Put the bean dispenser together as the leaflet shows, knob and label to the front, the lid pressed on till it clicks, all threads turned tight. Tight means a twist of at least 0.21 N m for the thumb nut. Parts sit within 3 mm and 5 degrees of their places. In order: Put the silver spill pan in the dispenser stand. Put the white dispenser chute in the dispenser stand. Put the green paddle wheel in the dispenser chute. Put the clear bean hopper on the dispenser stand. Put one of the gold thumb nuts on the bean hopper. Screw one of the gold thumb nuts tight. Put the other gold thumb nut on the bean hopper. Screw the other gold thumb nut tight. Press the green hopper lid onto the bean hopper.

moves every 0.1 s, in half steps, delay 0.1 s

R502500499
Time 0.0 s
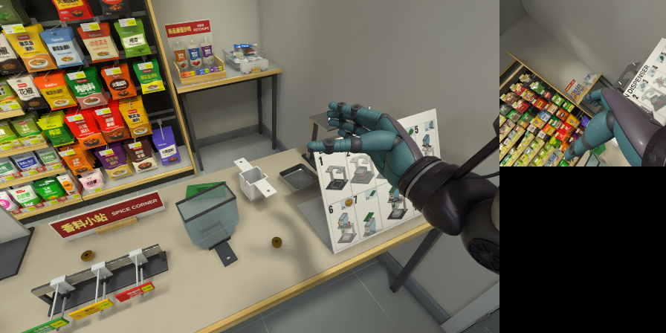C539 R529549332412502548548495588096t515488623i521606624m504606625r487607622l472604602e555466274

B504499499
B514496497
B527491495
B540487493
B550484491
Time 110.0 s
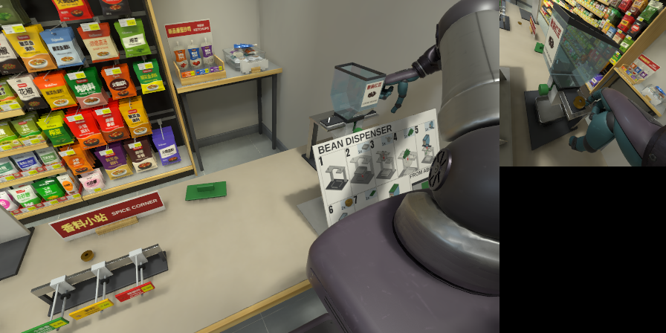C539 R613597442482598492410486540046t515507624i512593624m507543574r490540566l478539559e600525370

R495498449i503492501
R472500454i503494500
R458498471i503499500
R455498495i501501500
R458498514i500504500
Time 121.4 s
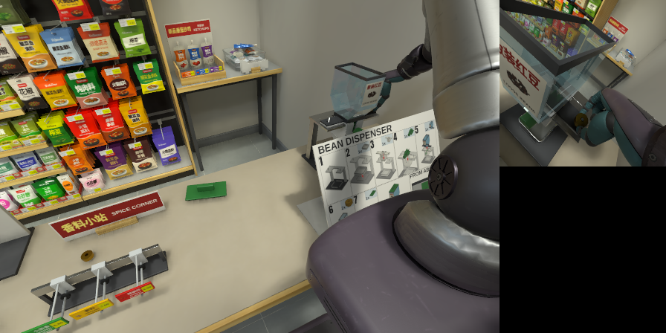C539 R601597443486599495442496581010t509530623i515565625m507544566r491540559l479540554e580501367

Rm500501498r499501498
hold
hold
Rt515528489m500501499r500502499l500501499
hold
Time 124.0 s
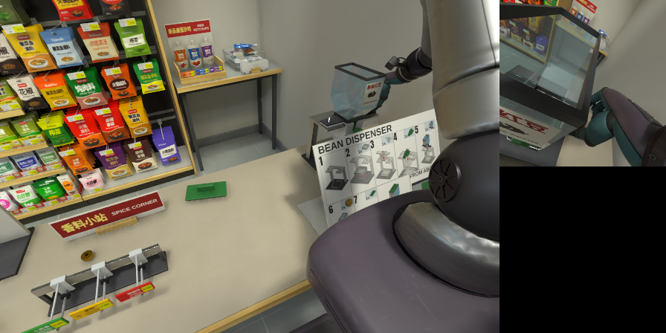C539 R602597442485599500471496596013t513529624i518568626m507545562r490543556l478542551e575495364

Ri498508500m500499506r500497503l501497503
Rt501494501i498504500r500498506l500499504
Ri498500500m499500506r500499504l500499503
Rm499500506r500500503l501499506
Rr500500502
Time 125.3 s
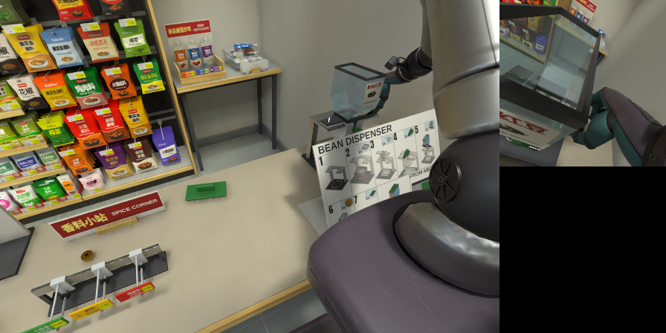C539 R602596443485599500471496596025t515519624i516575626m506544574r490540566l479539559e575495364

R503448495
R507410488503500497500
R510384472510500493500
R514370440522500483500
R515370410534498475500
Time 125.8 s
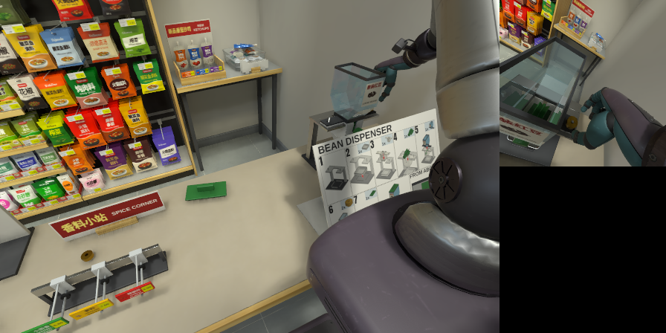C539 R603582440488599503471493596026t514519624i515575626m506544574r490540566l479539559e572488359

R511374388543498469500
R504380378547496467500
R476392378543496471500
R444412381537494477500
R403444397525492486500
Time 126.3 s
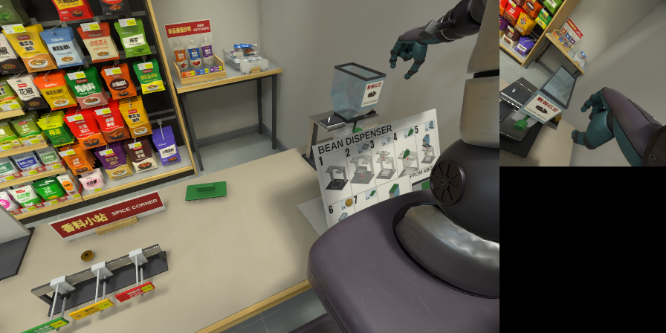C539 R604557419508594533466472590026t514519624i515575626m506544574r490540566l479539559e567466328

R373474416515490495500
R354500437506490505500
R346516452499490511500
R344524458495490512500
R343526461493490512500
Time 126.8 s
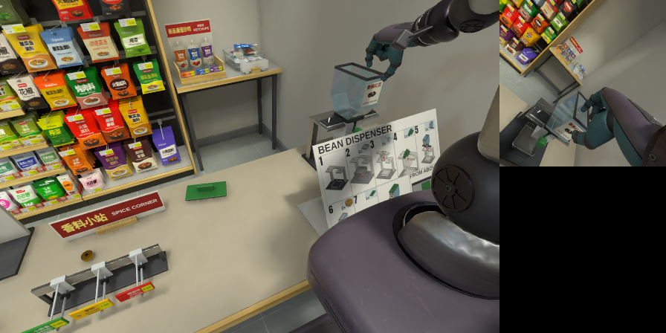C539 R577553405506591542460464584026t514519624i515575626m506544574r490540566l479539559e563459300

R342526459493490512500
R342526459494490514500
R342526459494490514500
R343526461494490514500
R343526461496490514500
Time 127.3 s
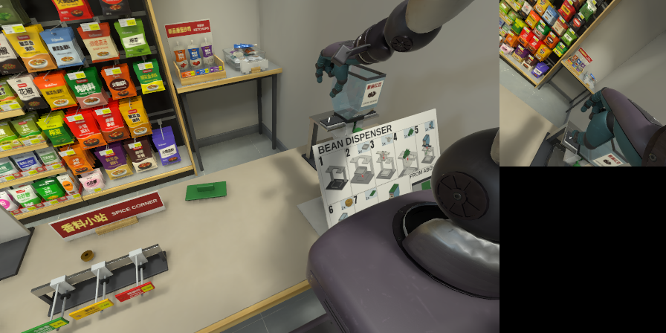C539 R544559397495592538458464583026t514519624i515575626m506544574r490540566l479539559e564459294

R343526461496490514500
R344528460493490512500
R344526460493492512500
R344526458494492514500
R342526459496492514500
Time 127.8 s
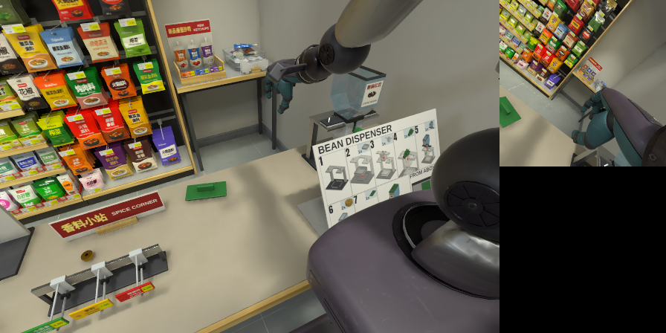C539 R510564390485593534455463581026t514519624i515575626m506544574r490540566l479539559e560459300

R344526460496492514500
R344526460496490514500
R344526460494490514500
R344528458493490512500
R345534456493492510500
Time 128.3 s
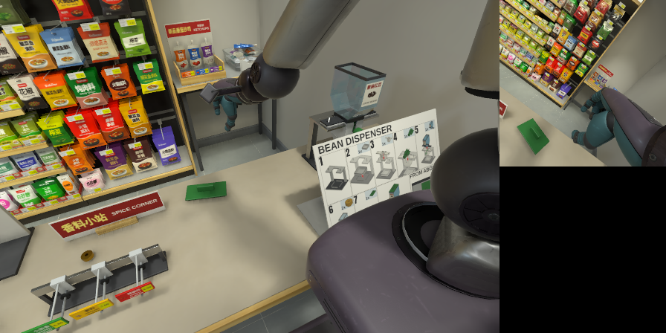C539 R477570382474592529453462580026t514519624i515575626m506544574r490540566l479539559e547462310

R349540453492492509500
R352548450491492505500
R356554449490490503500
R361562445489490499500
R364568442489492497500
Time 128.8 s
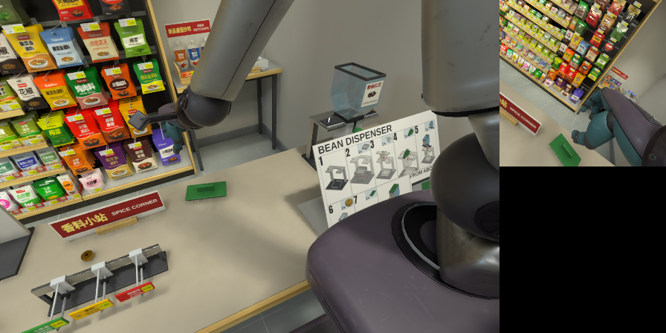C539 R445579372469593521450465579026t514519624i515575626m506544574r490540566l479539559e527470316

R369576438488492493500
R373582435487492491500
R375586437486492489500
R376586434486492489500e399592469
R376586434486492489500e410600485
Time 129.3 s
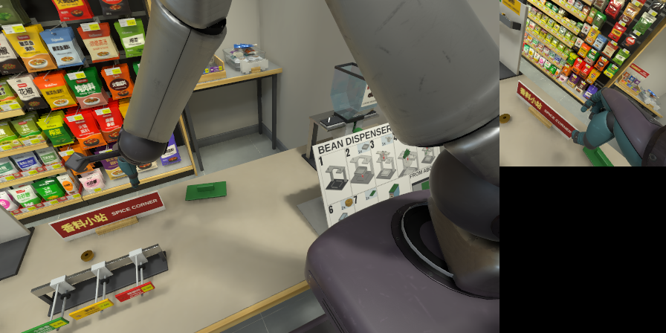C539 R418596360474596511444476579026t514519624i515575626m506544574r490540566l479539559e505485313

R376586434486492489500
R376588434486492487500
R377588436486494487500
R384588438486494489500
R396588445487494491500
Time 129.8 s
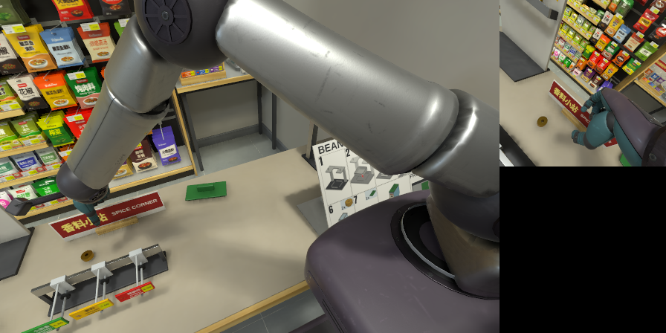C539 R392615346482598500438489577026t514519624i515575626m506544574r490540566l479539559e489507316

R426582461490496493500
R454572478
R478552490
R492536494
hold
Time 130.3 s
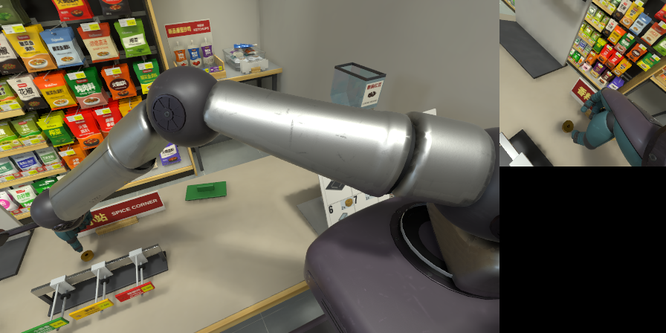C539 R379630339487599494436496576026t514519624i515575626m506544574r490540566l479539559e481532320

hold
R502500499
hold
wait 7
R506496500
hold
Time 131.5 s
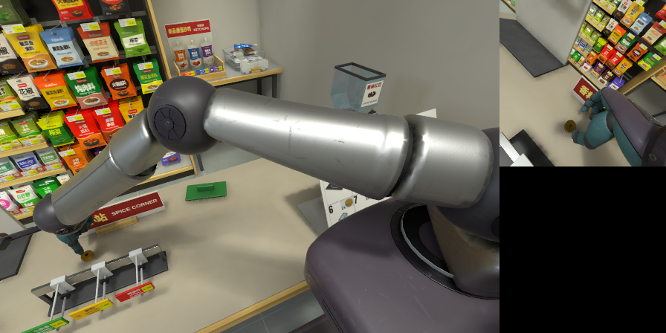C539 R378632339487599494436496576026t514519624i515575626m506544574r490540566l479539559e481535319

hold
hold
hold
R504516499
R504534499
R504550499
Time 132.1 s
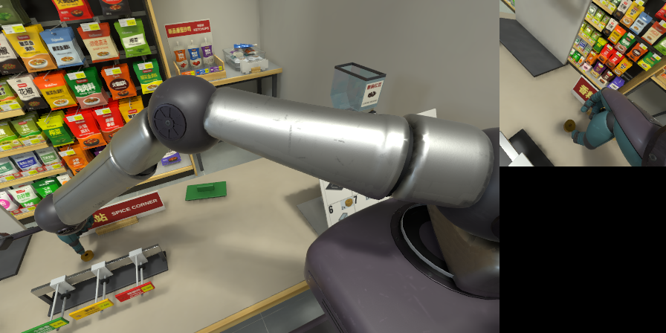C539 R379633339487599494436496576026t514519624i515575626m506544574r490540566l479539559e481535319

R501552498
R501550498e495552489
R501546498e494550487
R501536498e497542488
R501526498500498500500e498534492
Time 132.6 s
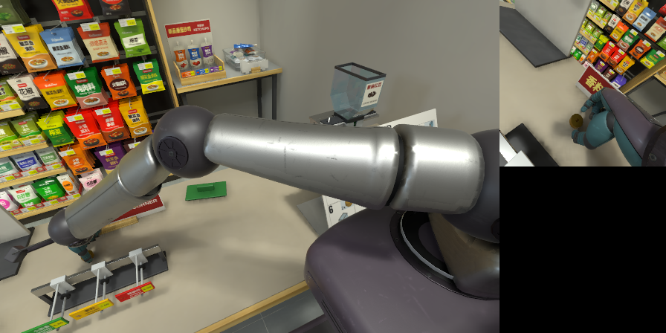C539 R379644339487599494436496577026t514519624i515575626m506544574r490540566l479539559e480544318

R501514498
hold
hold
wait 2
Rt500505500i500493500
hold
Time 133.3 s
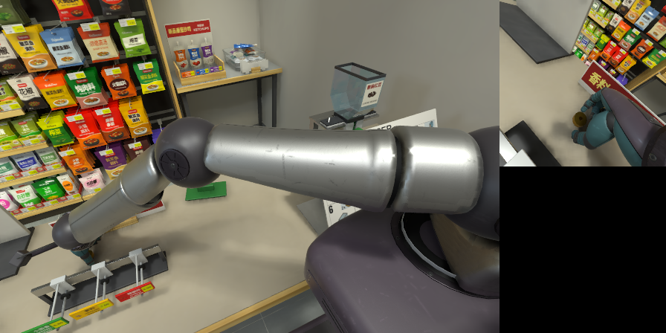C539 R378647339487599494435496576026t514519624i515575626m506544574r490540566l479539559e479548317

Rt500505500i500493500
Rt500505500i500493500
Rt500504500i500493500
Rt500505500i500492499
Rt500501500i500496499
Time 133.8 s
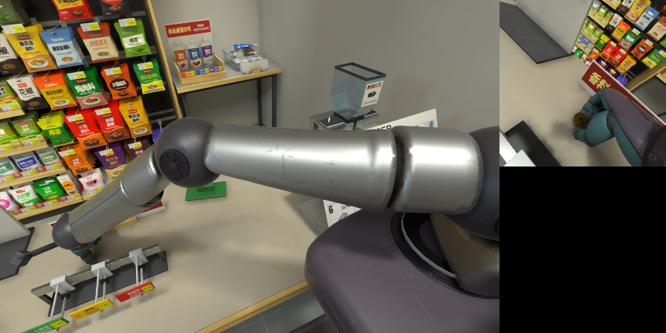C539 R378647339487599494435496576015t515525625i515566626m506544574r490540566l479539559e479548317

Rt501510498i502489497m500500498r500500499l500501499
Rt502519494i503481493m500500497r500500497l500500498
Rt502525492i504477491l501500497
Ri504477491m500500497r500500497l501500497
Ri504477491m500500497r500500497
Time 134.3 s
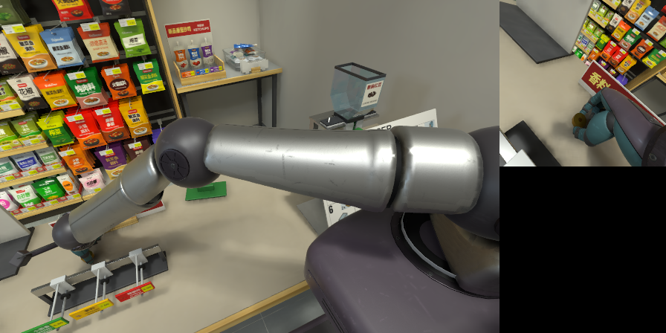C539 R378647339487599494435496576012t515526624i515563626m506544572r490540563l479539558e479548317

Rm500500497r500500497l500500498
Rt503524492m500500497r500500497l500500498
hold
Rm500500497r500501497l500501498
R504494499
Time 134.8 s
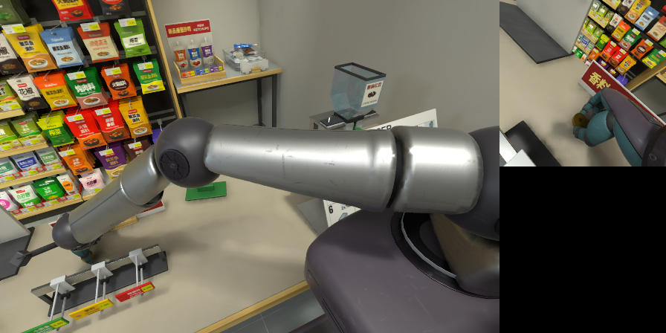C539 R378647339487599494435496576012t515527624i515563626m506544568r490540559l479539554e479548317

R506476500500502500500m500500497l500501498
R514456504501504502500
R534442515501512504500m500500497r499501499l500501499
R558438527502522506500
R592446544500538508500
